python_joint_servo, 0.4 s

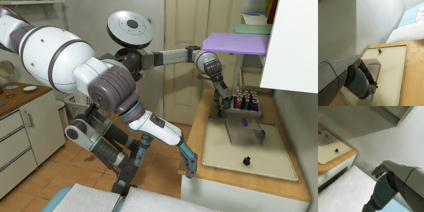R joints 66 138 -46 109 -36 39 153, 472 -685 290, 0 0 -100, 100 0 0, 119, tips 21 -14 152, 30 130 154, 6 130 155. L joints 126 43 -86 119 71 -61 36, 681 -14 122, 1 -4 -100, -70 71 -4, 0, tips 22 -41 153, 25 -69 155, 9 -55 78. Torso joints 278. Base. Camera 551 -1133 701, -18 87 -45, 98 20 0
right.servo_j([1.150, 2.411, -0.797, 1.901, -0.622, 0.687, 2.673])
right.gripper.move(0.119)
right.move_thumb(0.021, -0.014, 0.152)
right.move_index(0.030, 0.130, 0.154)
right.move_middle(0.006, 0.130, 0.155)
left.servo_j([2.204, 0.749, -1.492, 2.084, 1.238, -1.059, 0.636])
left.gripper.move(0.000)
left.move_thumb(0.022, -0.041, 0.153)
left.move_index(0.025, -0.069, 0.155)
left.move_middle(0.009, -0.055, 0.078)
torso.move(0.278)
base.move(0.000, 0.000, 0.000)

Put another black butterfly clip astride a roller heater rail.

right.servo_j([1.148, 2.411, -0.797, 1.902, -0.624, 0.685, 2.673])
left.servo_j([2.198, 0.913, -1.489, 2.129, 1.125, -1.118, 0.820])
left.move_thumb(0.023, -0.052, 0.150)
left.move_index(0.027, -0.058, 0.151)
left.move_middle(0.009, -0.056, 0.078)
